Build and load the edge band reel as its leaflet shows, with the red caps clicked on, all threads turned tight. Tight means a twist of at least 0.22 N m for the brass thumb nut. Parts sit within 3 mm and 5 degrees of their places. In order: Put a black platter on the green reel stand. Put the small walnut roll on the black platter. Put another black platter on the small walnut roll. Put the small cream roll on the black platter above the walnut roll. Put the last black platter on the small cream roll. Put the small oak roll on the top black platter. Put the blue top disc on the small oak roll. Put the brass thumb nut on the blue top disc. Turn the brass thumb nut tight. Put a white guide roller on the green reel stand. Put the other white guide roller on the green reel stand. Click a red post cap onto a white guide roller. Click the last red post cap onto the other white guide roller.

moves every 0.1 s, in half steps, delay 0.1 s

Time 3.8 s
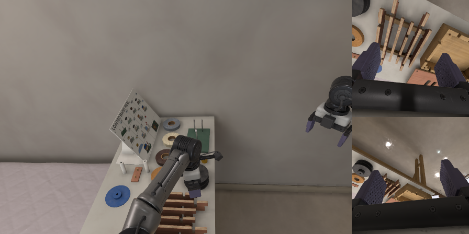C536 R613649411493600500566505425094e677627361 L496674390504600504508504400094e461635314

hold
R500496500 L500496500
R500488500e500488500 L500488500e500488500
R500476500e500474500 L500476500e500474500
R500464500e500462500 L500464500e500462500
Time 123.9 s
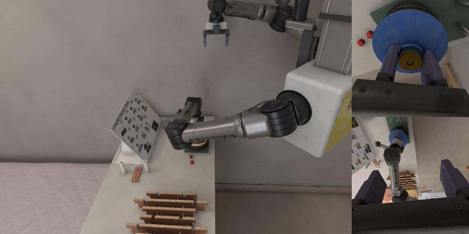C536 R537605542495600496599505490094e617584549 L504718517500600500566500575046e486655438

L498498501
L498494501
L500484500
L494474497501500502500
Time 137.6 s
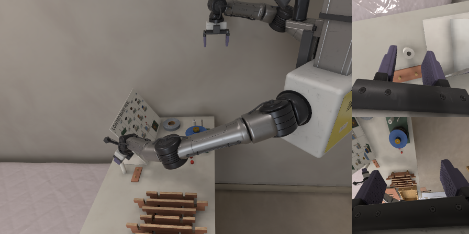C536 R537605542495600496599505490094e617584549 L400717472450583526546500589044e479649408

L488526507
L484540512
L483546510
L488540507
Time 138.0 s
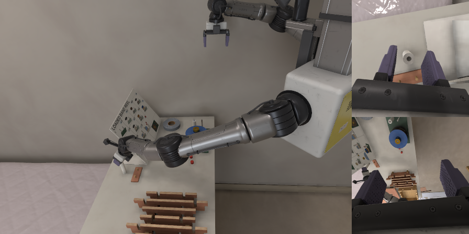C536 R537605542495600496599505490094e617584549 L398723473450583526546500589044e481654417

L495532503
L498522501
L499514498
hold
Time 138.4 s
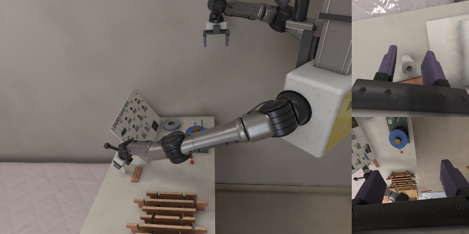C536 R537605542495600496599505490094e617584549 L397729474450583526546500589044e483658423

hold
hold
L500500500499500498464
hold
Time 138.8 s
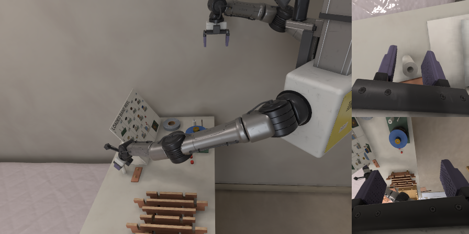C536 R537605542495600496599505490094e617584549 L396730474451583526546500589044e483658423

L501500502500500500500
hold
hold
hold
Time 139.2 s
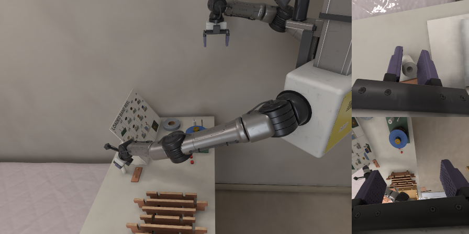C536 R537605542495600496599505490094e617584549 L397730474451583526546500589021e483658423

hold
hold
L500494500
L502486499
L507470496500502500500
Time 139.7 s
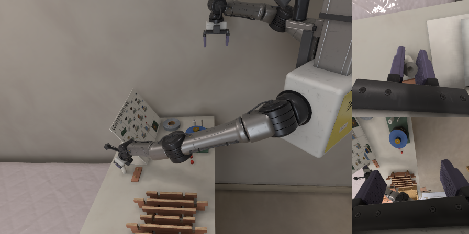C536 R537605542495600496599505490094e617584549 L397729474451583526546500589021e483657422

L519452489499506498500
L537436479499512498500e477442403
L554424470498518497500
L564418466498520497500
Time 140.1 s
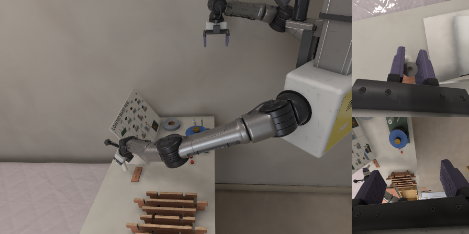C536 R537605542495600496599505490094e617584549 L402718471452583528551501586021e479646403

L568416466498520497500
L569420472498520497500
L569428484497522495500
L574444509498522497500
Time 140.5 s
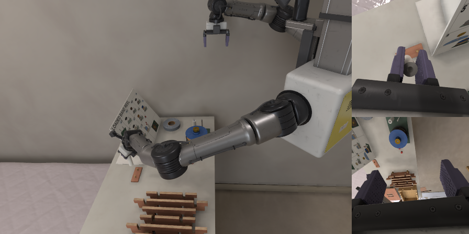C536 R537605542495600496599505490094e617584549 L417701464458585533563501578021e480636383

L580466535498522497500
L584484558498522497500
L584494572499522498500
L585498578502520499500
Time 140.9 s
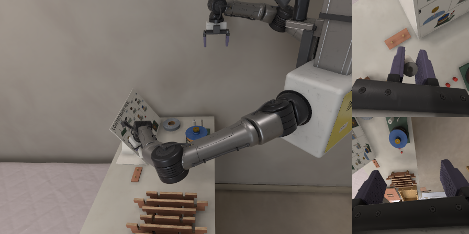C536 R537605542495600496599505490094e617584549 L434694473466586537575501567021e480635383

L588500579502520499500
L587500577501522497500e491508544
L587500577499522498500
L585500578500520500500
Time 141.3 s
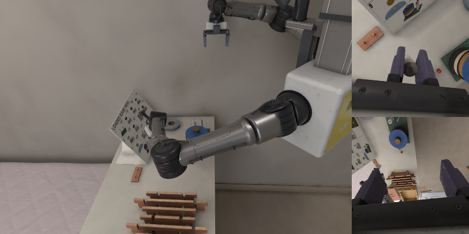C536 R537605542495600496599505490094e617584549 L452694489473586543584500554021e478637392

L587500577502520499500
L587500577502522499500
L584500576502522499500
L585500578502520499500
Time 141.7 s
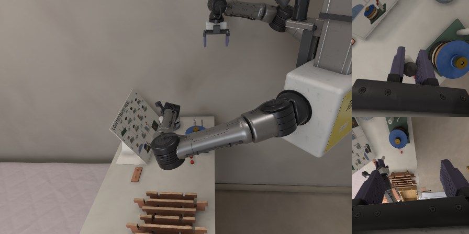C536 R537605542495600496599505490094e617584549 L468694503479586546590500543021e477640401

L587498577503520501500
L586500575503520501500e506512575
L584504576503520501500e510514579
L584510579503522501500e515516583
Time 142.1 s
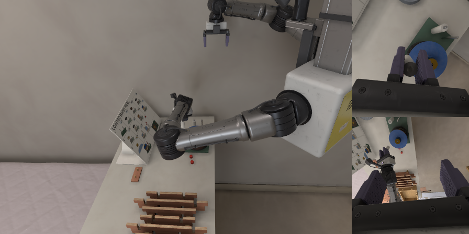C536 R537605542495600496599505490094e617584549 L487694520486585550596499529021e478644417

L580516581503522501500
L576518579504520500500
L571520573505518502500
L559520561504514503500
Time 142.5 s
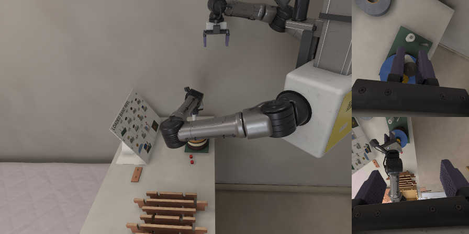C536 R537605542495600496599505490094e617584549 L506698539494584554599499512021e484649438

L542514543503510501500
L523506524502506499500
hold
hold
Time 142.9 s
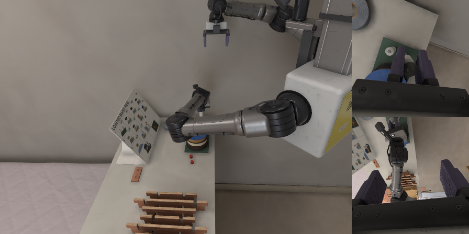C536 R537605542495600496599505490094e617584549 L514700547498583556600500505021e487651445

L500500500
hold
L500502500
L499506498498500501500
L499510498
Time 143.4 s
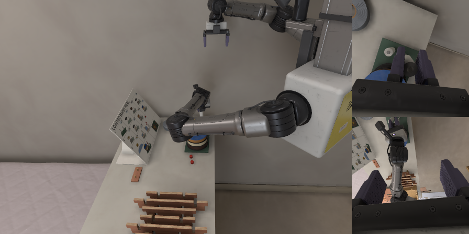C536 R537605542495600496599505490094e617584549 L514701547497583555600500505021e487651445

L500510500
L500508500
L500506500
L500506500
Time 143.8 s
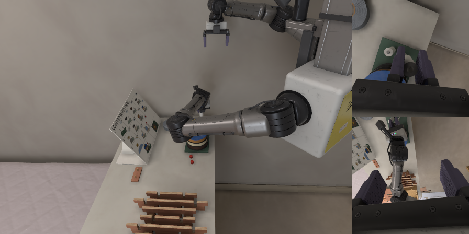C536 R537605542495600496599505490094e617584549 L514703547497583555600500505021e487652445

L502506499
hold
L500502500
hold
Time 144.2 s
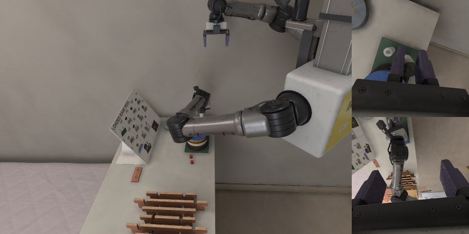C536 R537605542495600496599505490094e617584549 L514703547497583555600500505021e488653445

L500500500
hold
L500506500
L500520500
L500536500
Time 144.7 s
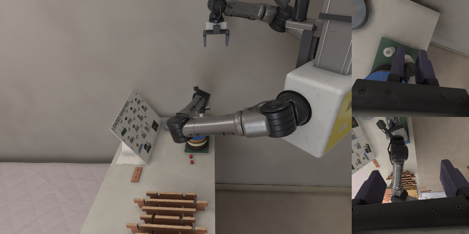C536 R537605542495600496599505490094e617584549 L514705547497583555600500505021e488654445

L500552500
L500562500501500502500
L502564499
L502558499
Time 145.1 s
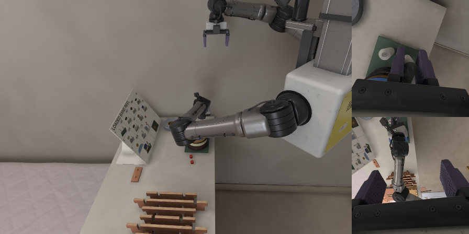C536 R537605542495600496599505490094e617584549 L514718547497583555600501505021e491660446

L499550498
L499538498
L500520500
L500508500
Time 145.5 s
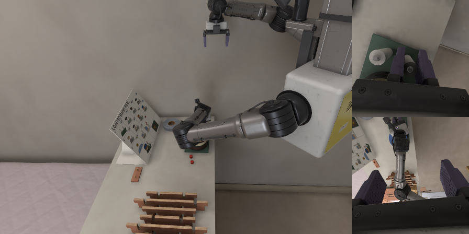C536 R537605542495600496599505490094e617584549 L514726546497583556600501505021e493663446

L500502500
hold
hold
L500500500500500500518
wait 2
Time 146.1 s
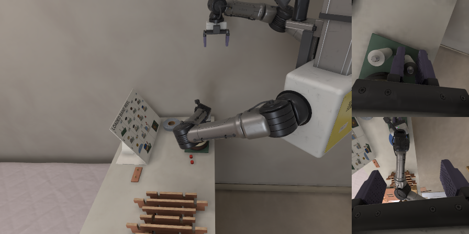C536 R537605542495600496599505490094e617584549 L514726546497583556600501505021e493664446

hold
hold
hold
L500494500
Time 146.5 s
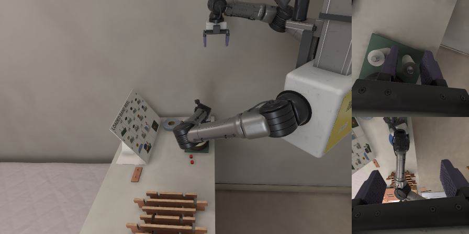C536 R537605542495600496599505490094e617584549 L514726546497583556600501505039e493664446

L501484497
L500466491
L497450483
L493438472499498498500
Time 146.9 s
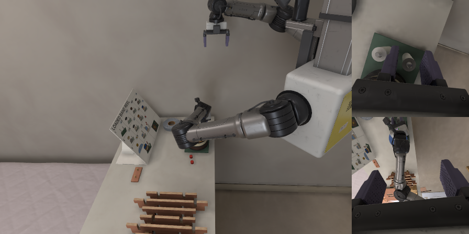C536 R537605542495600496599505490094e617584549 L514720545497583556600501505039e490660444

L488434454497494499500
L481438435497492499500
L476444417497490499500
L471458404495488498500
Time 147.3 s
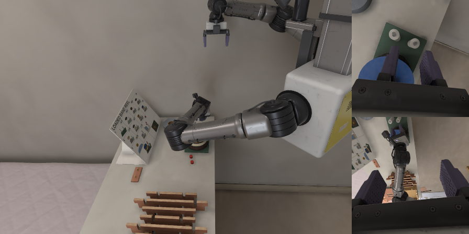C536 R537605542495600496599505490094e617584549 L510706532494584554599500510039e483653432

L467472397495486498500
L467484392496486497500
L468496390497486499500
L469512396496486500500
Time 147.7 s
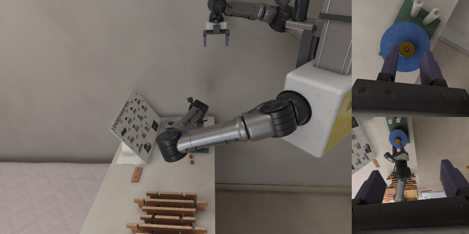C536 R537605542495600496599505490094e617584549 L503702509489585551598500521039e479648411

L470530407495486498500
L474554418496486497500
L479576429497486499500
L482588439497486499500
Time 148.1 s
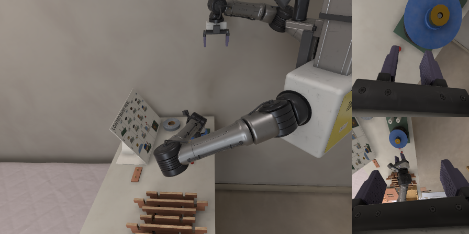C536 R537605542495600496599505490094e617584549 L498710493486587548596499529039e479647398

L484590447497488499500
L487576457498490501500
L489554469498492501500
L495530482
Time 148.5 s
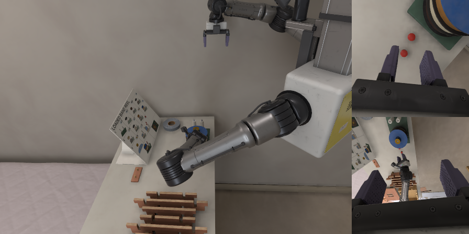C536 R537605542495600496599505490094e617584549 L495728482482587545593500538039e482653391

hold
hold
hold
L497512504500500500503
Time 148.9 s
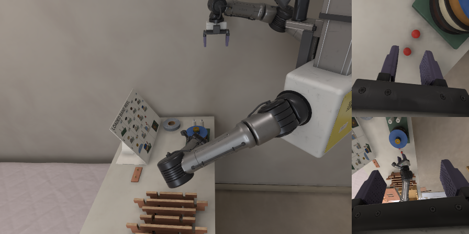C536 R537605542495600496599505490094e617584549 L495730481481587545592500538039e482653390

L493526508
L492540514
L491548517
L492542511500498500500
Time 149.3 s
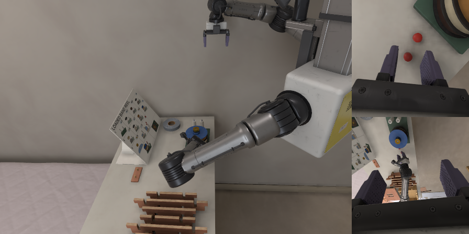C536 R537605542495600496599505490094e617584549 L493736483481588545592500538042e483656392

L496532505
L498520501
L500514500
hold
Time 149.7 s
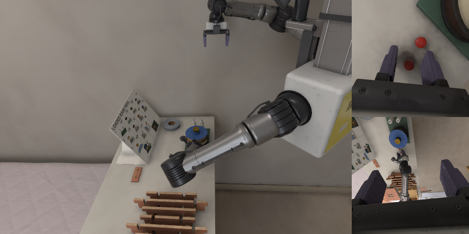C536 R537605542495600496599505490094e617584549 L492743484481588544592500539042e484660396

hold
hold
L500500500500500500465
hold
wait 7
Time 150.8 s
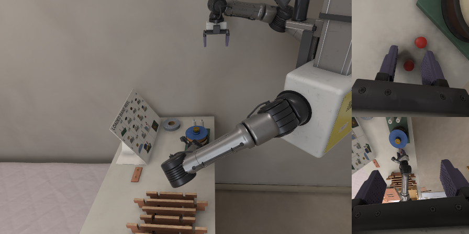C536 R537605542495600496599505490094e617584549 L493743484481588545592500539034e484660396

hold
hold
hold
L500496500
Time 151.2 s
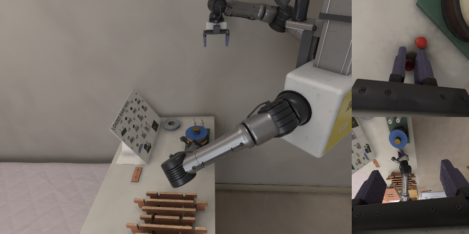C536 R537605542495600496599505490094e617584549 L493743484481588545592500539017e484660396

L499488503
L499470507
L500450516
L502430529
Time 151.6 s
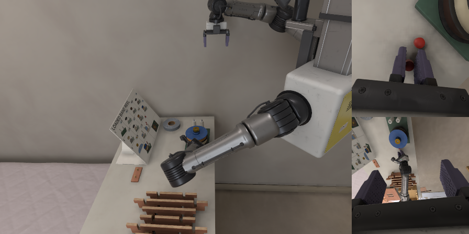C536 R537605542495600496599505490094e617584549 L493740485481587545592500539017e484659396

L505416541
L507408549
L506404552
L507408553
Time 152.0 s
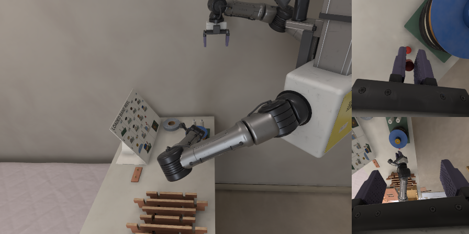C536 R537605542495600496599505490094e617584549 L494723493481587545592500539017e481653399

L507416558
L510434570
L510456584
L511478597
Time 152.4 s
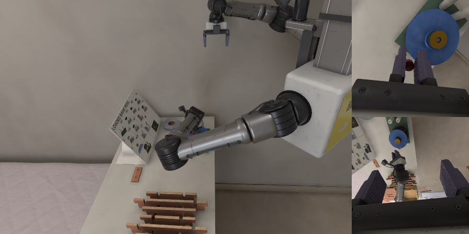C536 R537605542495600496599505490094e617584549 L495704508481588544592500539017e479649413

L512494603
L513508605e520510601
L514520602
L512532594
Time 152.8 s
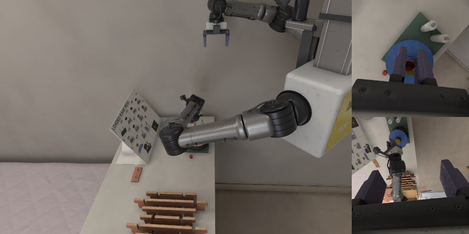C536 R537605542495600496599505490094e617584549 L498703527481588544592500539017e482651429

L510544584
L509546569
L506536547
L503522526
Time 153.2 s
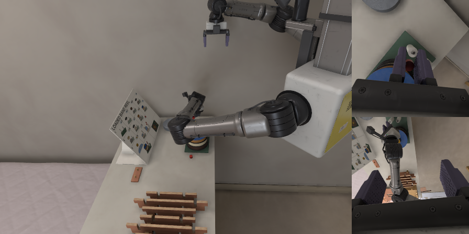C536 R537605542495600496599505490094e617584549 L500712546481588544592500539017e491656449

hold
hold
hold
hold
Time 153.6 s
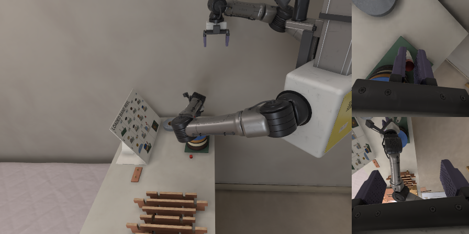C536 R537605542495600496599505490094e617584549 L501714548481588545592500539017e491657450

L499506498
L499510498
L499512498
L500510500
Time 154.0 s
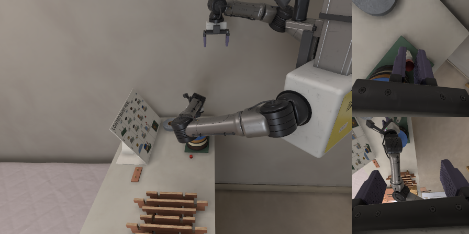C536 R537605542495600496599505490094e617584549 L500715548481588545592500539017e492658450

L500508500
L500506500
hold
hold
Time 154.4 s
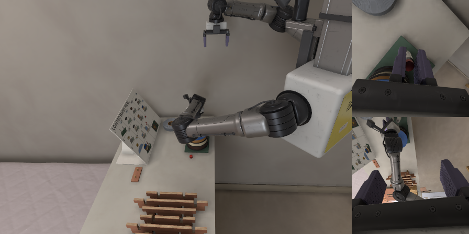C536 R537605542495600496599505490094e617584549 L500716548481587545592500539017e492658450

hold
L500506500
L500512500
L499514498
L499512498
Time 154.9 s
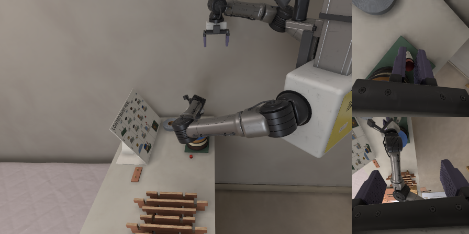C536 R537605542495600496599505490094e617584549 L500718548481587545592500539017e492659450

L499512498
L499514498
hold
L499512498
L499508498
L499502498
L499498498
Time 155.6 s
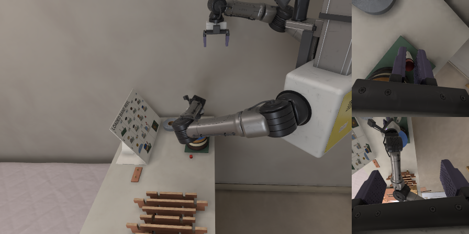C536 R537605542495600496599505490094e617584549 L500718548481587545592500539017e493659450

L499496498
L499494498
hold
hold
L499494498500500500525
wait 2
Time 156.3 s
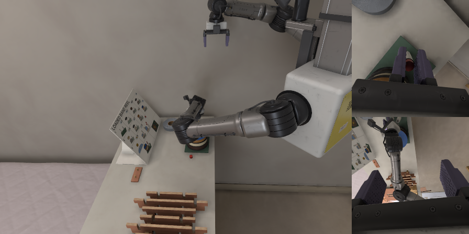C536 R537605542495600496599505490094e617584549 L501718548481587545592500539017e492659450

hold
hold
hold
hold
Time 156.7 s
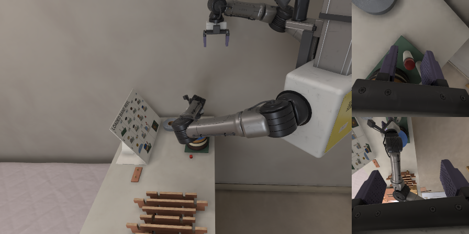C536 R537605542495600496599505491094e617584549 L500718548481587545592500539042e492659449

hold
L500496500
L501486497
L497476486
L486470471
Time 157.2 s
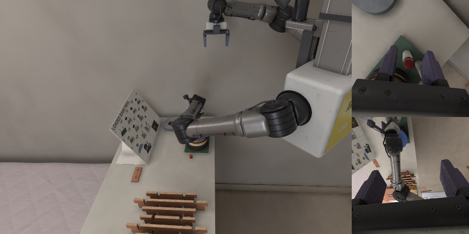C536 R537605542495600496599505490094e617584549 L501715548481587545592500539042e491658448

L469472453
L455482436
L444492421
L442498413
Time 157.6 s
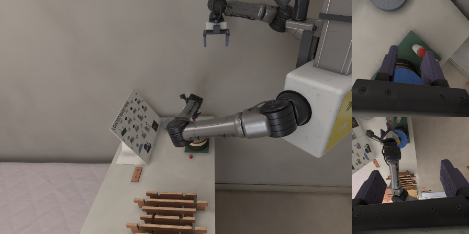C536 R537605542495600496599505490094e617584549 L495711539481587545592500539042e486655440

L443500411
L443502408
L446502409
L447502410
